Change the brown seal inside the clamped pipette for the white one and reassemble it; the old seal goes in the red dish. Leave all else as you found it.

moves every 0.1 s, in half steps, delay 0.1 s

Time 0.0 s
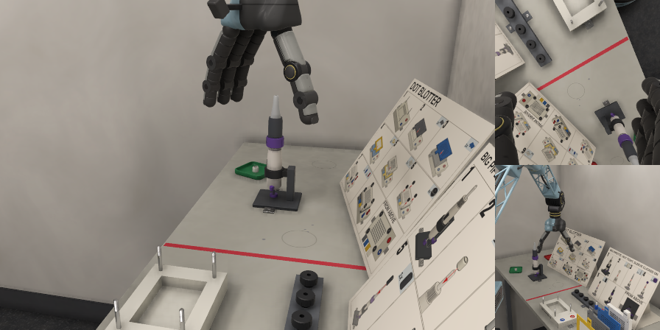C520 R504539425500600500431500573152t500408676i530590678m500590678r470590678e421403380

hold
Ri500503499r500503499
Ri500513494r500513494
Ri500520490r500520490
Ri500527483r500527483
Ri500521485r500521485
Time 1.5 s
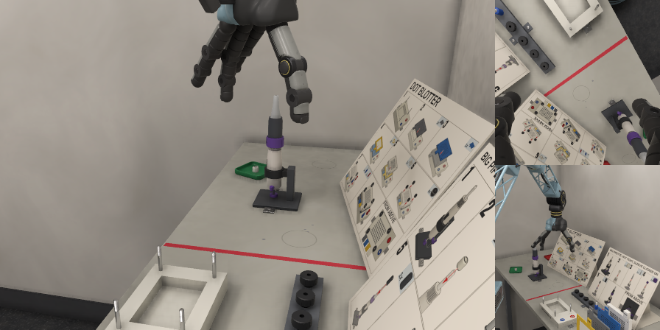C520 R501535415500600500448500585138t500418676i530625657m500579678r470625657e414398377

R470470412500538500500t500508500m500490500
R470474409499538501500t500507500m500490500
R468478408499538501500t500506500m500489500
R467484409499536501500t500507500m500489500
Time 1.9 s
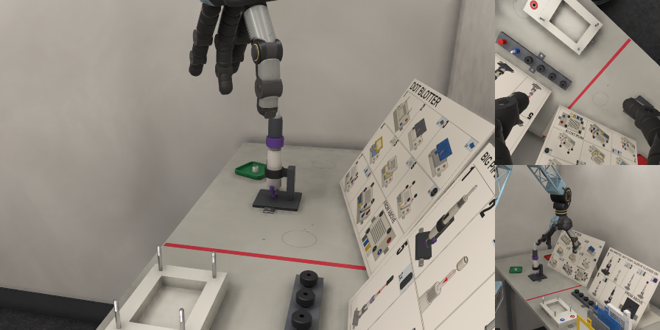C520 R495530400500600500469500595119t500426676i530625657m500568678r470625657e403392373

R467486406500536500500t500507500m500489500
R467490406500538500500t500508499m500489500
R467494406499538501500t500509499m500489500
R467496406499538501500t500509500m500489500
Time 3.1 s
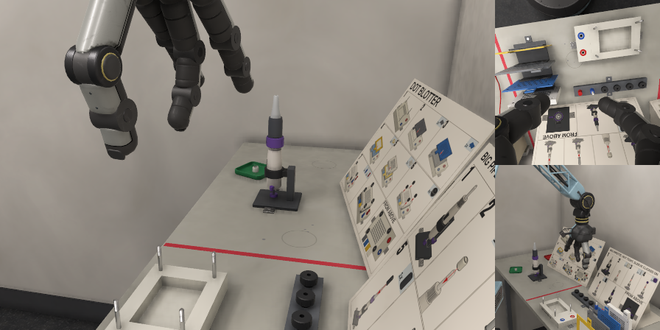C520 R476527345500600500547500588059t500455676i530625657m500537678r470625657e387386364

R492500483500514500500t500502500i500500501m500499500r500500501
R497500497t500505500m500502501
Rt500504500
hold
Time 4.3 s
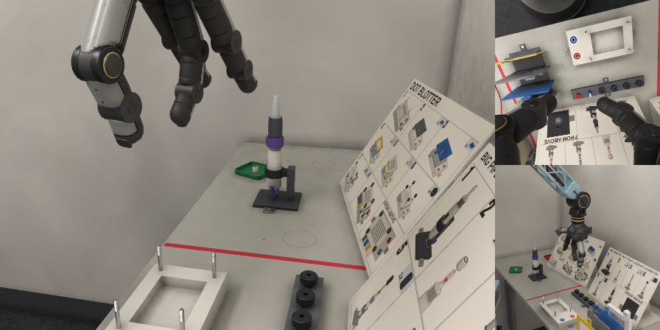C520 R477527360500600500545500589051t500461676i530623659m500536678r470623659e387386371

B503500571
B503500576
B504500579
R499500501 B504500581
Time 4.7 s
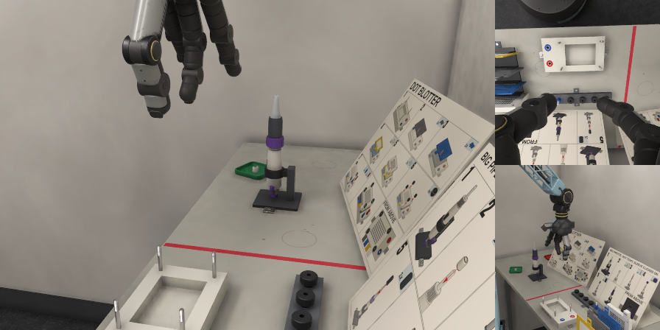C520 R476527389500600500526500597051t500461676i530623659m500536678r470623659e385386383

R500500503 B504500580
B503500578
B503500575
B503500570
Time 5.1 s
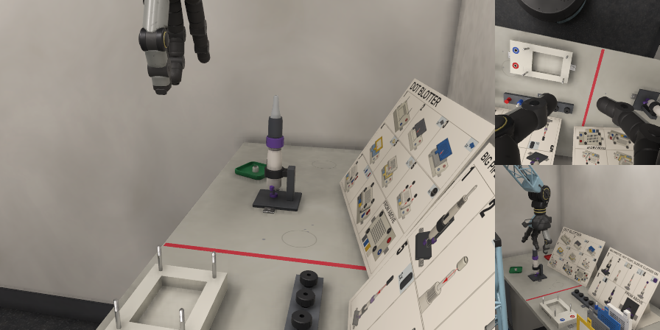C520 R468527421500600500504500600051t500461676i530623659m500536678r470623659e381386394

B503500563
B503500554
R500500497 B503500545
B502500535
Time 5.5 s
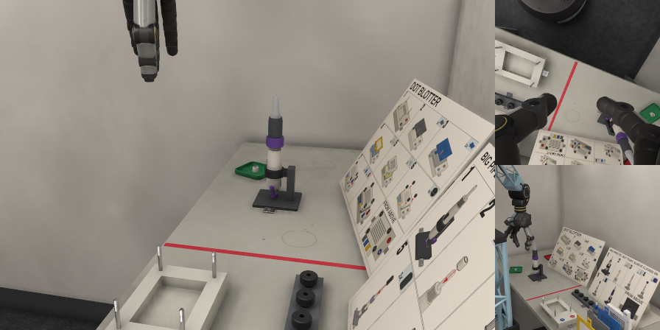C520 R457527443500600500487500599051t500461676i530623659m500536678r470623659e376386402

R501500499 B501500525
B500500513
R503498497 B503500502
B510500493
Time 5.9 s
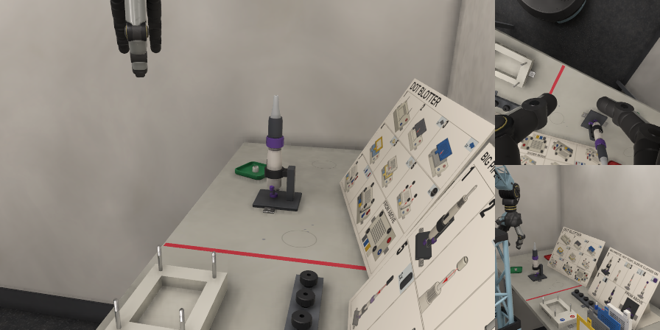C520 R452527451500600500480500598051t500461676i530623659m500536678r470623659e374386404

B520500486
B531499479
B540499473
R501502499 B549499468
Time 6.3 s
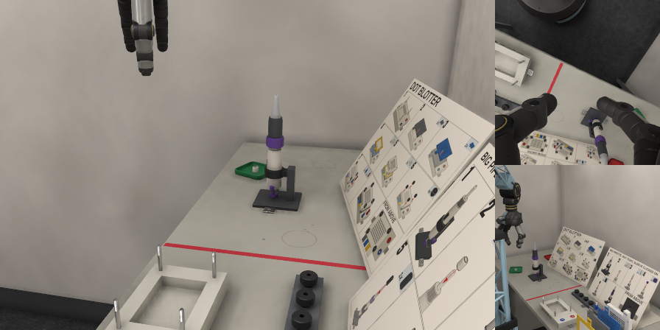C520 R457527454500600500485500599051t500461676i530623659m500536678r470623659e377386413

B556498464
R500500500 B563498458
B568497455
B572497453
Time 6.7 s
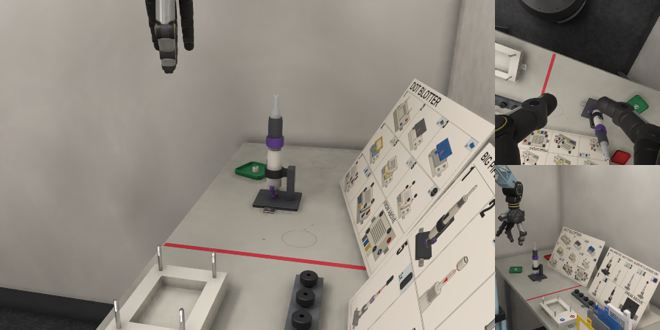C520 R467527464500600500495500600051t500461676i530623659m500536678r470623659e384386433

B574497451
B574497452
B573497451
B570497453
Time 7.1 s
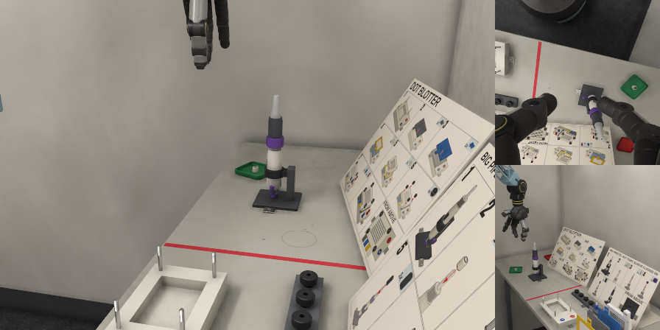C520 R482527475500600500509500600051t500461676i530623659m500536678r470623659e395386455

B566497457
B560497460
B553498465
B545498472
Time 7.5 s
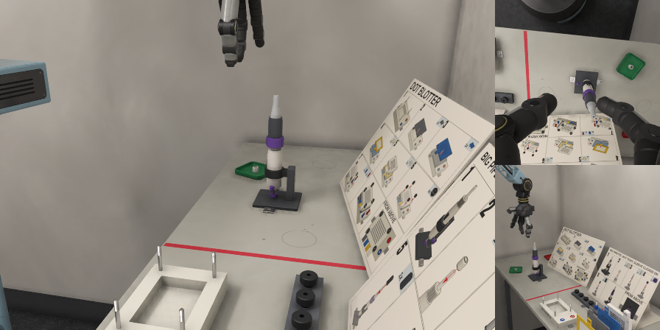C520 R498527483500600500523500597051t500461676i530623659m500536678r470623659e407386473

B536499478
B526499484
R499500501 B515499491
hold
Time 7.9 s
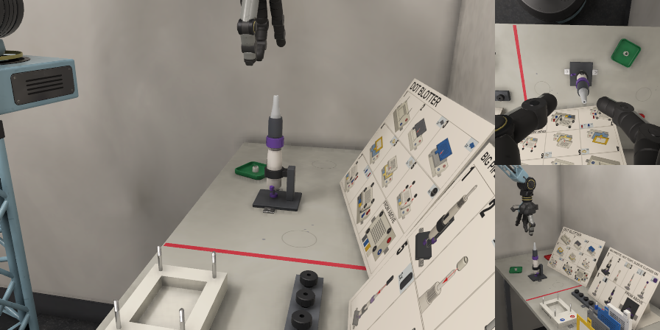C520 R504527486500600500527500596051t500461676i530623659m500536678r470623659e413386481

hold
hold
hold
R500500500
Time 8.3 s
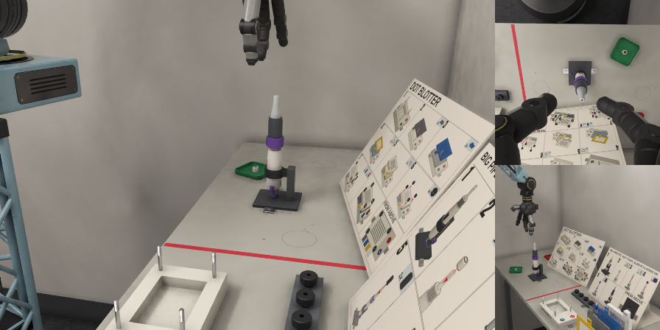C520 R504527487500600500527500596051t500461676i530623659m500536678r470623659e413386481

hold
hold
hold
hold
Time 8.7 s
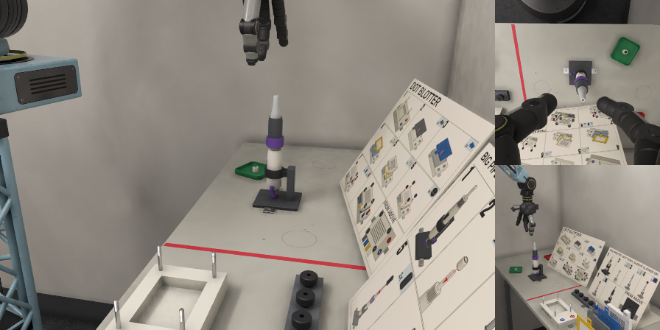C520 R504527486500600500528500596051t500461676i530623659m500536678r470623659e413386481

R518520502t500502500i500502498m500498500r500502498 B500500500
R537544500500498500500t500503500m500495499
R549568502t500508499i500499501m500486497r500499501
R549576502500498500500t500501500i500502498m500499500r500503498
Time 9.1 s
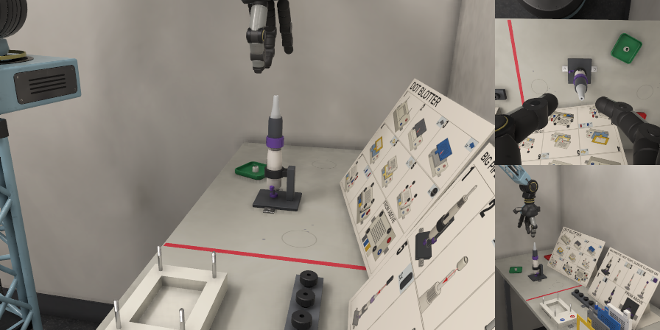C520 R510535486500600500527500596043t500464676i530622660m500530677r470622660e423389481

R533582502500498500500i500503497m500504501
R520588500500496497500
R507592499i500504496
R500586500
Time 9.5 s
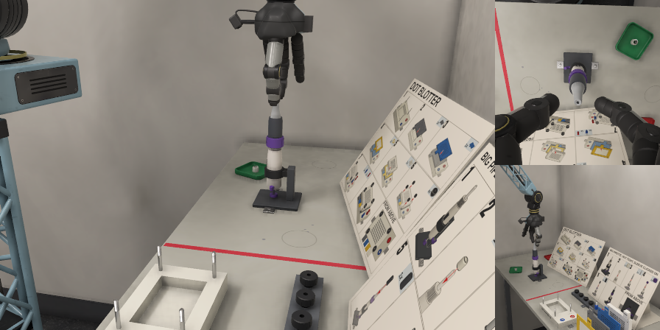C520 R515552487499600500525500597046t500464676i530621660m500533678r470623658e437397481

R499570501500498500500i500505496
R500550500500496500500
R500526500i500503497
hold
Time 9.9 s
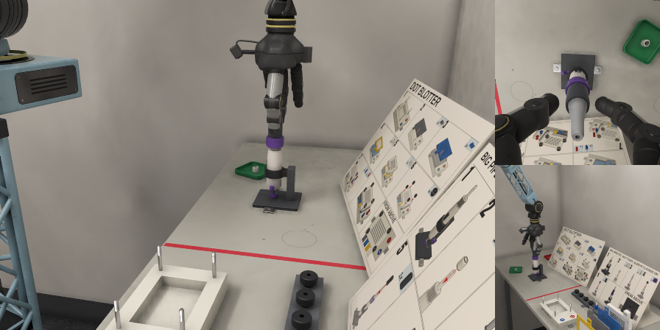C520 R515563487499600500523500597047t500464676i530625657m500534678r470624658e445402482

hold
hold
Ri500499501
R497500500t500503500m500496500
R494500500t500506500m500493500
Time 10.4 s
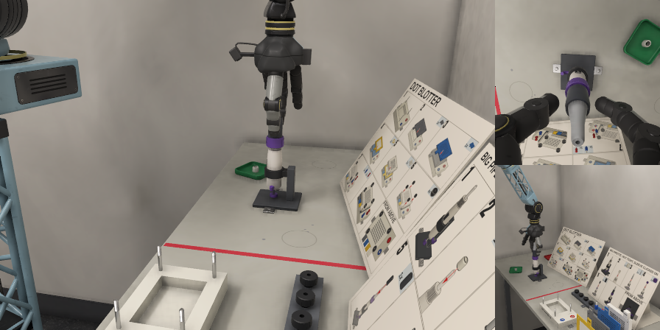C520 R515563487500600500523500597046t500464676i530625657m500534678r470624658e445402482

R494498500t500510500m500490500
R496498501t500511500m500489500
Rt500510500m500495500
Rt500501499m500495498r500501499
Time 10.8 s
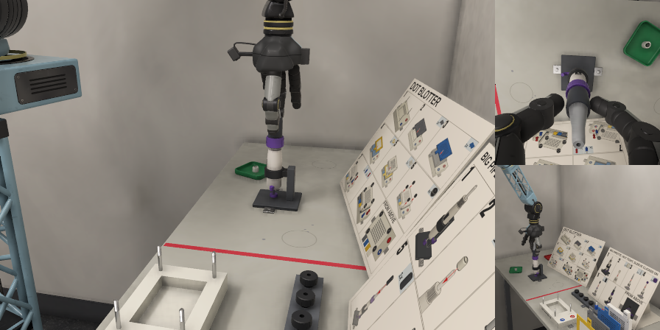C520 R514563487500600500523500597028t500473676i530624657m500525679r470624658e444401482

Rt500509496i500495504m500480492r500498501
Rt500519491i500493506m500465483r500495504
Rt500525489i500492506m500459479r500492506
Ri500492506m500461480r500494505
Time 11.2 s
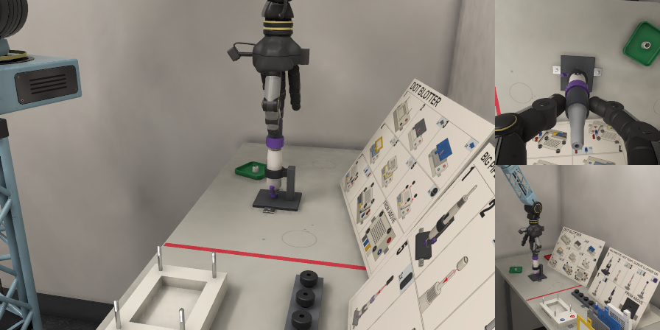C520 R514563487500600500523500597024t500475675i530619661m500522677r470616664e444402482

Rt500524491i500492506m500462482r500495503
Rt500518493i500492505m500470487r500496502
Rt500512496i500492505m500478492r500496502
Rt500510497i500492505m500480493r500501499
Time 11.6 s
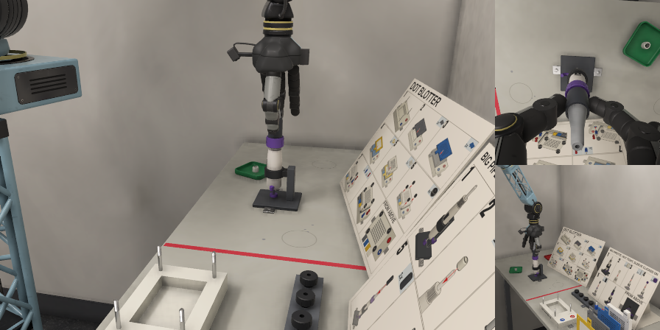C520 R514563487500600500523500597024t500475675i530609669m500523678r470604673e444401482

Ri500492505m500480493
Ri500492505r500507496
Ri500493503
hold
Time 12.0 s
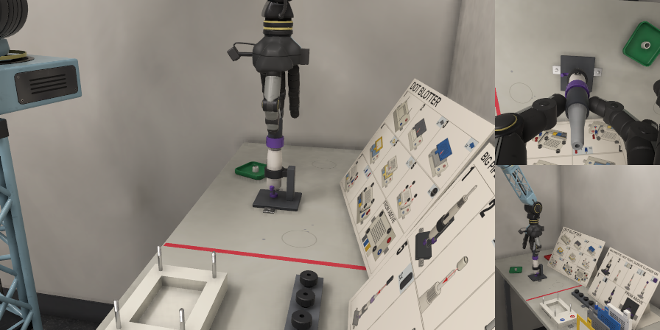C520 R514563487500600500523500597025t500474675i530600674m500523678r470603674e444401482

hold
Ri500498501
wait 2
R501492499t500512496
R501486499t500514495m500476491
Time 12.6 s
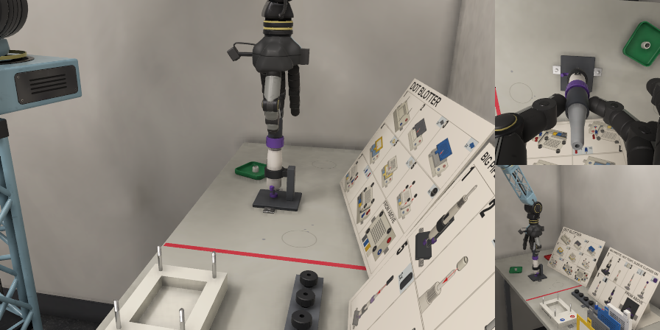C520 R514563487500600500523500597025t500474675i530595676m500523678r470607671e444401482

R500480500t500517494m500472488
R500476500t500520492m500468485
Rt500515495i500498501m500476490r500499500
R500496500t500511496m500481493r500500499
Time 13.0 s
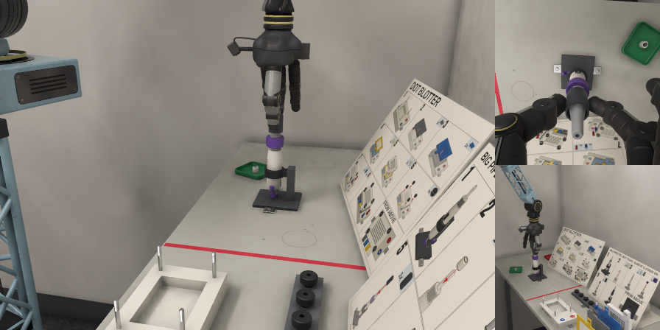C520 R514560487500600500523500597024t500475675i530595676m500522678r470607671e442400482

R500500500i500499500
hold
hold
hold
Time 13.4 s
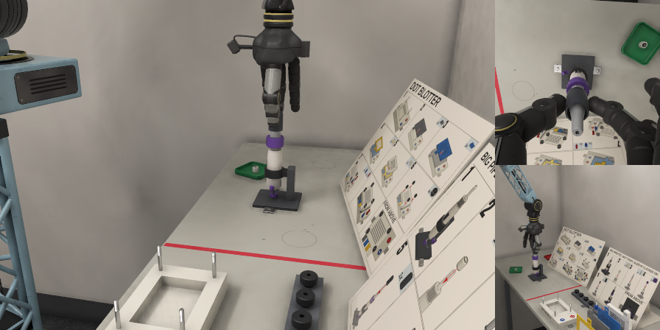C520 R514560487500600500523500597025t500474675i530593677m500522678r470601675e442400482

R500472500t500509497i500501500m500484494r500507496
R500442500t500508498m500487496
R500410500
R500400503t500506499m500490497
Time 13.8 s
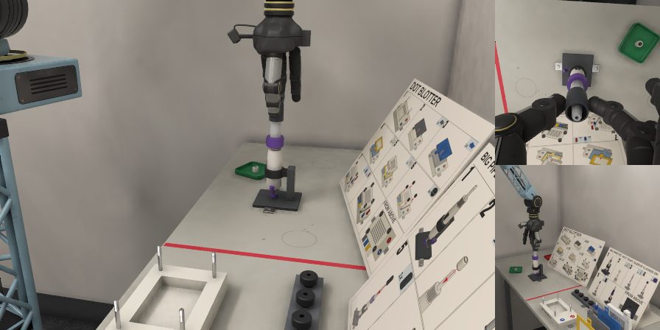C520 R514547487500600500523500597026t500474675i530594677m500523678r470606671e435396481

R518402519t500507498m500488496
R539418537t500509497m500487495
R563448559t500510497m500486495
R579476571t500511496m500484494
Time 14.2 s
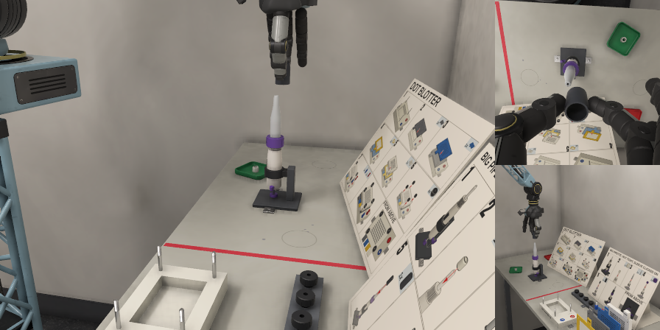C520 R521533493500600500523500597026t500474675i530594677m500522678r470607671e430393483

R584494580m500483494
R584502580t500510497m500485495
R583508579t500508498m500487496
R581516577t500509497m500485495
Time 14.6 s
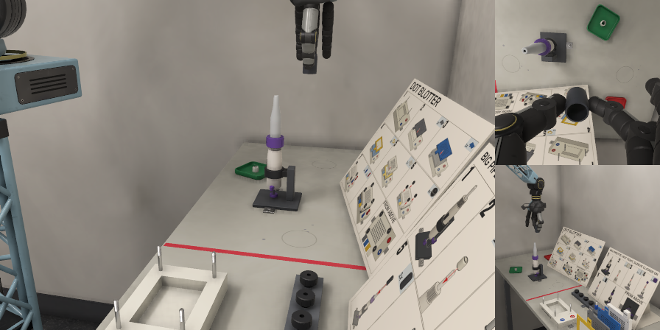C520 R540533511499600500523500597026t500474675i530594677m500523678r470607671e443401490

R576536571t500510497m500484494
R565558563t500509497m500486495
R545584543t500510496m500484494
R527602524t500511496m500483494
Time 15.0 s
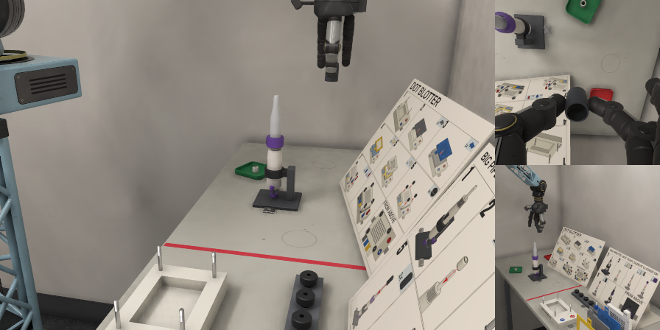C520 R551543522499600500523501597025t500474675i530594677m500523678r470607671e456413497

R510614507
R501616501
R499616499
R499614499
